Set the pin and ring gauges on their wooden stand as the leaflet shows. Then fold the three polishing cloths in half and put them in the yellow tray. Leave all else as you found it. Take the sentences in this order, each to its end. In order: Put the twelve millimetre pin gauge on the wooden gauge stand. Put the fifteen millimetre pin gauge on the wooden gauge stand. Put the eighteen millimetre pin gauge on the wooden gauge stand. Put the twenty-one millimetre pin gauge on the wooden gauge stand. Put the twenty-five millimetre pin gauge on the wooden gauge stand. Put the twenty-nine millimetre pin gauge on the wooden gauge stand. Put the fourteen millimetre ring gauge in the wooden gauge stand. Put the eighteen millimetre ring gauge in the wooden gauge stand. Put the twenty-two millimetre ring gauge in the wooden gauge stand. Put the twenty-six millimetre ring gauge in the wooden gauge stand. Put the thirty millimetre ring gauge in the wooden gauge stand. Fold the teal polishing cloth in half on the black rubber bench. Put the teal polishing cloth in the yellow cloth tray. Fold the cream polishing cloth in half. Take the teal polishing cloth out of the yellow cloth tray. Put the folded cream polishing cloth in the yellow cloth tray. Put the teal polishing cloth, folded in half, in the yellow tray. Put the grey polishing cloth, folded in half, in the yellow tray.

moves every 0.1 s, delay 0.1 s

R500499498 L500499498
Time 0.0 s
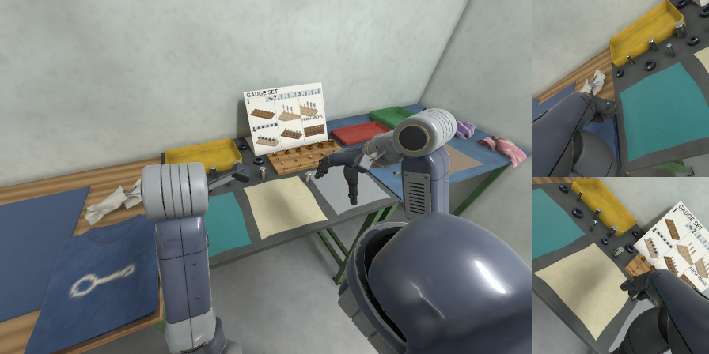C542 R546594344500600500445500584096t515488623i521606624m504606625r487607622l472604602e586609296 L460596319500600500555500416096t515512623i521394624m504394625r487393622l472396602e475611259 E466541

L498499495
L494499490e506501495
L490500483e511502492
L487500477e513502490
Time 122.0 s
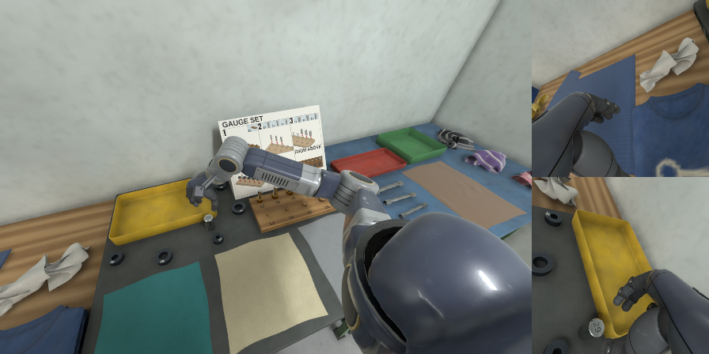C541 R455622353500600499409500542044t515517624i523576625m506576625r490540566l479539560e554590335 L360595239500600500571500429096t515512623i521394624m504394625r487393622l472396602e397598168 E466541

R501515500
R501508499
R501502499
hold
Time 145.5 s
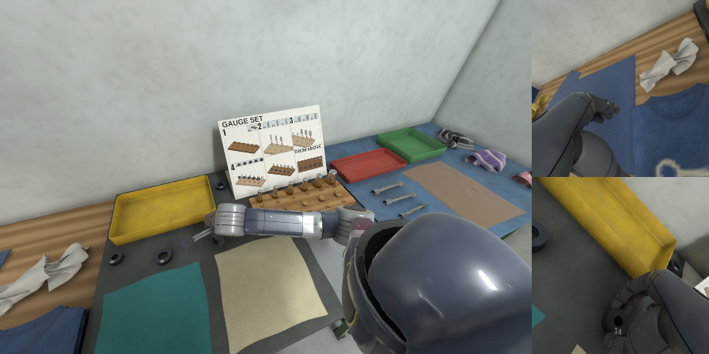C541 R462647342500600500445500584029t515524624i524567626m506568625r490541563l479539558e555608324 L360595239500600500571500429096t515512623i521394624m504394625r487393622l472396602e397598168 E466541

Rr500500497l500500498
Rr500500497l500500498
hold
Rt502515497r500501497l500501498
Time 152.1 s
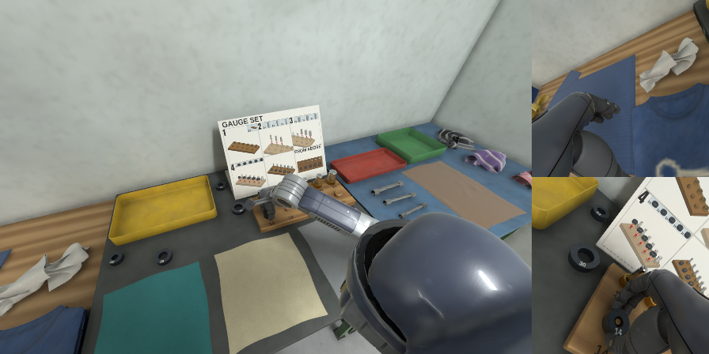C541 R503641362500600500466500594028t514524624i524566625m505568625r490543556l478542551e582608305 L360595239500600500571500429096t515512623i521394624m504394625r487393622l472396602e396598169 E466541

R501503500
hold
R501499500
hold
hold
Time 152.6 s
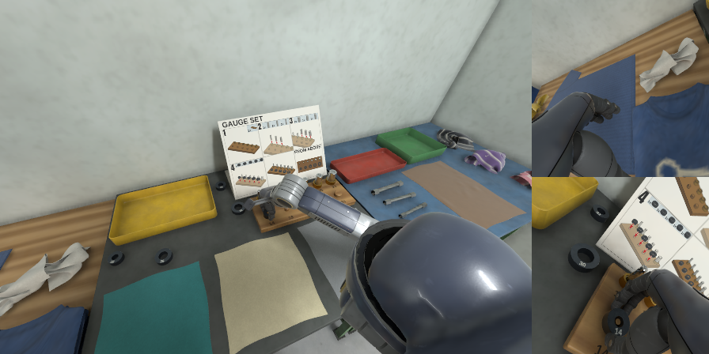C541 R503641362500600500466500594028t514524624i524566625m505567625r490543556l478542551e582608305 L360595239500600500571500429096t515512623i521394624m504394625r487393622l472396602e396598169 E466541

R501500499
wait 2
Rt502519495i499490498m501492497
Rt501508498i499496499m500497499
Rt500499500i500501500m500501500
Rt500498500i500502500m499502500
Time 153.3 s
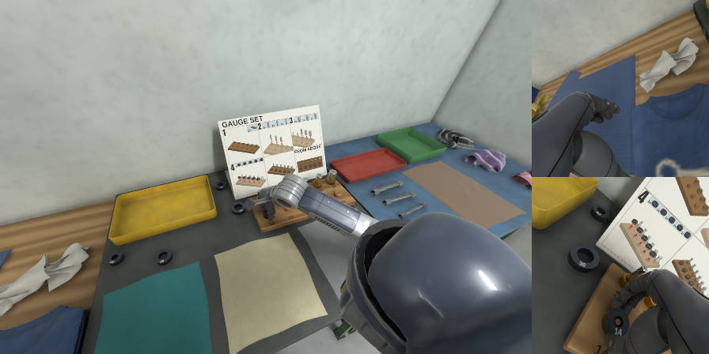C541 R503641362500600500466500594029t514524624i524567625m506568625r490543556l478542551e582608305 L360595239500600500571500429096t515512623i521394624m504394625r487393622l472396602e396598169 E466541

Rt500497500i500503500m500503500
Rt500496500i500504500m500504500
Rt500494500i500507500m500506500r500500503l501498502
Rt501496500i500508500m500505500r500499504l500499503
Rt501498500i500507500r500498507l501498506
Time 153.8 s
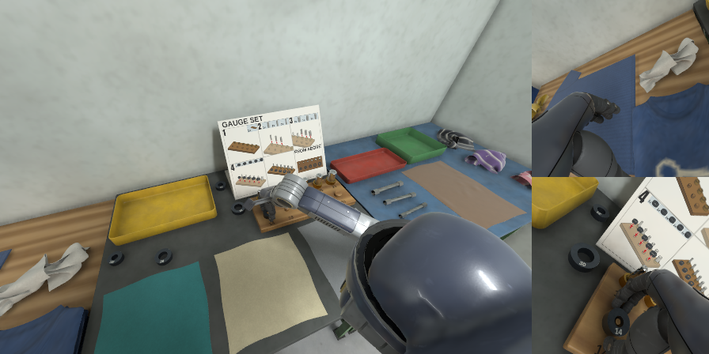C541 R503641362501600500466500594039t514519624i524572625m506573625r490543557l478542551e582608305 L360595239500600500571500429096t515512623i521394624m504394625r487393622l472396602e396598169 E466541

Rm501501500l500499504
Ri499500500r500501503
R501494499i500499500r500500502l500500502
R501487499i500498500r500500502
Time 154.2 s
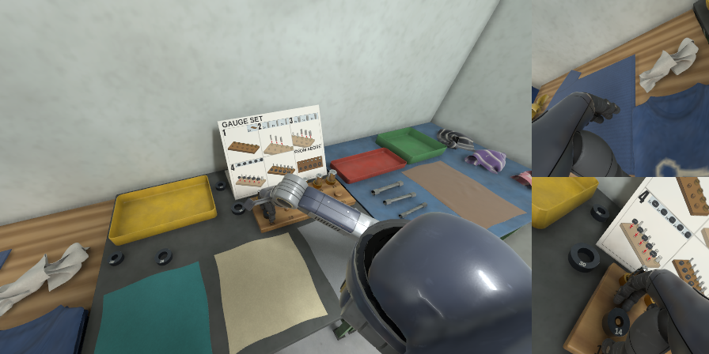C541 R503641362500600500466500594046t515517624i524578625m506576625r490541563l478540557e582608305 L360595239500600500571500429096t515512623i521394624m504394625r487393622l472396602e396598169 E466541

R501479499
R500472500r500499501l501500501
R500468500r500499501
R501468499e500483516
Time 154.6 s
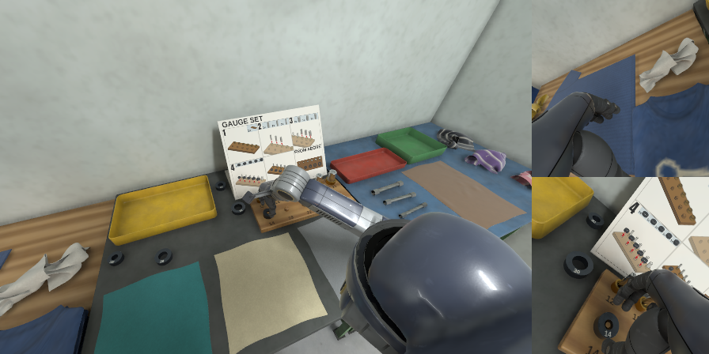C541 R503633362500600500466500594045t515517624i524576625m506576625r490541565l478540558e582605308 L360595239500600500571500429096t515512623i521394624m504394625r487393622l472396602e396598169 E466541

R500479499
R500492499
hold
hold
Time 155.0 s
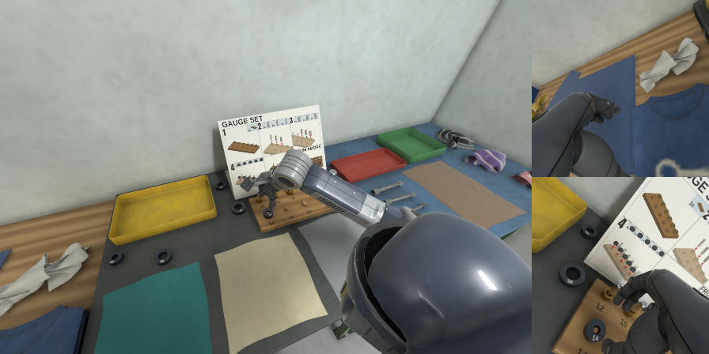C541 R503624362500600500466500594045t515517624i524576625m506576625r490540566l479540559e582600313 L360595239500600500571500429096t515512623i521394624m504394625r487393622l472396602e396598169 E466541

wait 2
R495500498500498500500t500496500i500505500m500505500
R488500495500497500500
R480499493500495500500
R474499491500494500500
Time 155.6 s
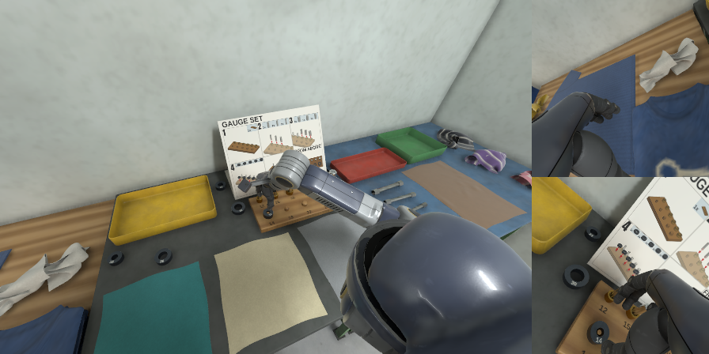C541 R500624361501600500464500593051t515514624i524580625m507580625r490540566l479540559e580600314 L360595239500600500571500429096t515512623i521394624m504394625r487393622l472396602e396598169 E466541

R471499490500493500500e483496516
R469500489500492501500e481495516
R468500488500492501500
R468500488500492500500
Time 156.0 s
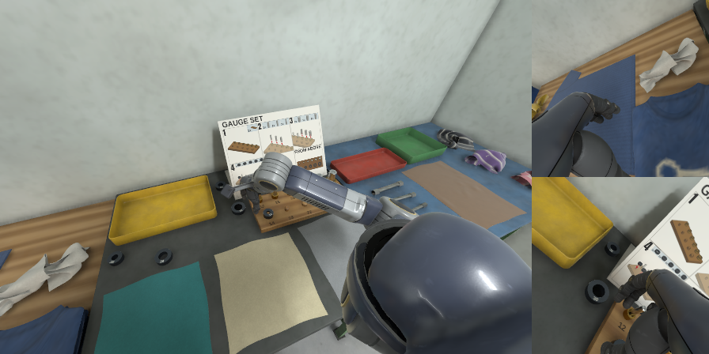C541 R488624357500600500454501589053t515513624i524581625m507581625r490540566l479540559e573599321 L360595239500600500571500429096t515512623i521394624m504394625r487393622l472396602e396598168 E466541

R468499488500492500500
R468499488500493501500
R469500489500493501500e476495512
R469500489500492500500e476493512
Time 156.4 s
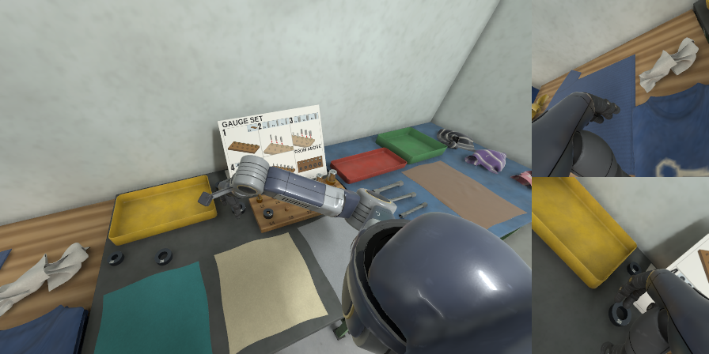C541 R473624352500600499444501583053t515513624i524581625m507581625r490540566l479540559e562598327 L360595239500600500571500429096t515512623i521394624m504394625r487393622l472396602e397598168 E466541

R468500488500492500500e474495510
R468499488500492501500e474496509
R469499489500492501500
R469499489500492501500
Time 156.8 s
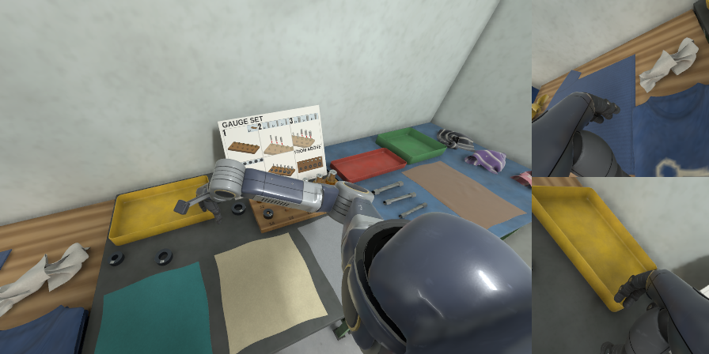C541 R458624348501600499435501576053t515513624i524581625m507581625r490540566l479540559e551596332 L360595239500600500571500429096t515512623i521394624m504394625r487393622l472396602e397598168 E466541

R468499489501492501500
R468500489501493500500
R469500489500493500500e473492504
R469499488500492501500
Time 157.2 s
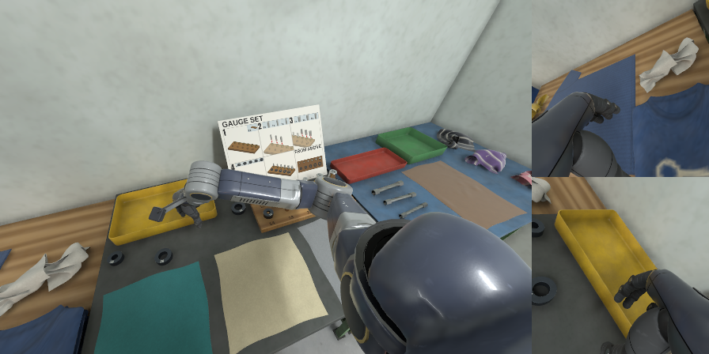C541 R444624344501600500426501568053t515513624i524581625m507581625r490540566l479540559e539594335 L360595239500600500571500429096t515512623i521394624m504394625r487393622l472396602e397598168 E466541

R469499488500492501500
R469500489500492501500
R469500489500492501500
R469499489500493500500e472492497
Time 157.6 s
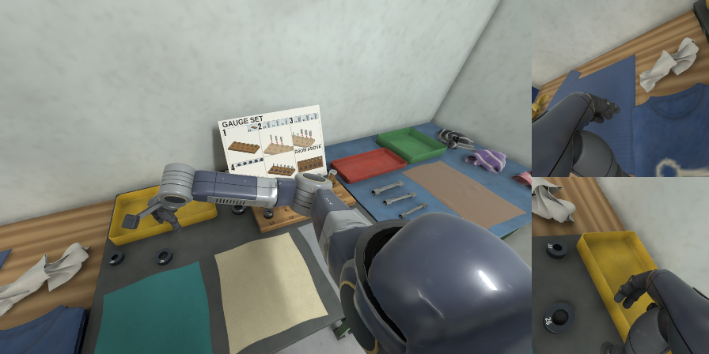C541 R429624339501600500418501558053t515513624i524581625m507581625r490540566l479540559e527591335 L360595239500600500571500429096t515512623i521394624m504394625r487393622l472396602e397598168 E466541

R469499489500493500500e472490497
R469499489500492501500e473492495
R469500489500492501500
R469499489501492501500
